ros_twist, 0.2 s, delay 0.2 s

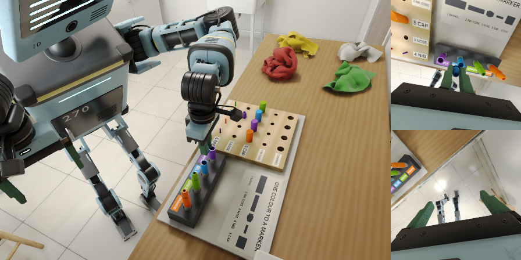R 461 -197 290, 0 0 -100, 0 -100 0, 110. L 538 159 160, 0 1 -100, 41 -91 -1, 16. Base. Camera 910 -143 702, -58 42 -70, 66 75 -9

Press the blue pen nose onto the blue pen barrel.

right_twist: {linear: {x: 0.000, y: 0.000, z: 0.000}, angular: {x: 0.00, y: 0.00, z: 0.00}}
right_gripper: {position: 0.110}
left_twist: {linear: {x: 0.001, y: -0.007, z: -0.002}, angular: {x: 0.00, y: 0.00, z: 0.00}}
left_gripper: {position: 0.000}
cmd_vel: {linear: {x: 0.000, y: 0.000}, angular: {z: 0.00}}
